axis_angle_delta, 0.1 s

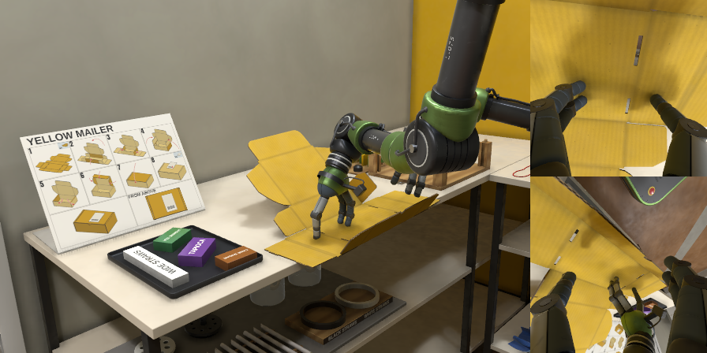R 397 -61 908, 14 35 -93, -79 61 11, 123, tips 0 -71 146, 12 70 147, -12 70 147. L 495 100 820, 9 -1 -100, -4 100 -1, 90, tips 0 54 146, 12 -53 147, -12 -52 147. Base. Camera -307 1022 1306, 72 -64 -28, -67 -74 -5

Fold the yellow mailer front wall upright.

right position: 0.0 0.2 -0.3; rotation: -0.44 -0.14 0.89 22.6; gripper: 12.4; thumb: 0.0 0.0 -0.1; index: 0.0 0.0 0.0; middle: 0.0 0.0 0.0
left position: -0.2 0.1 -1.5; rotation: -0.62 -0.36 -0.70 0.6; gripper: 8.9; thumb: 0.0 -0.3 0.1; index: 0.0 -0.3 0.1; middle: 0.0 0.0 0.0
base: 0.0 0.0 0.0
